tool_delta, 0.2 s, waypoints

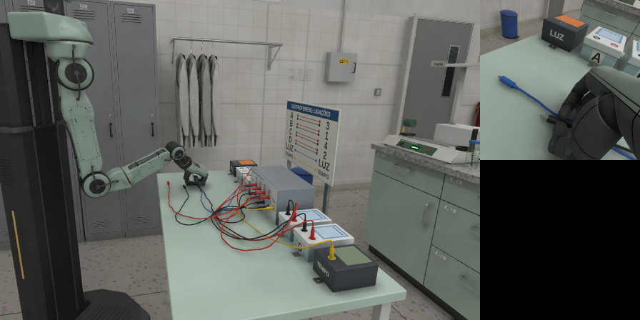R -207 529 1507, -16 93 32, 89 0 45, 0, tips 23 45 128, 24 70 130, 8 52 81, -13 49 72. Base. Camera 528, 1 25 97, 100 -3 0

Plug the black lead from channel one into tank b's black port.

R506499485500500500501t500506498i501494498m500501499r500501499 B500500500
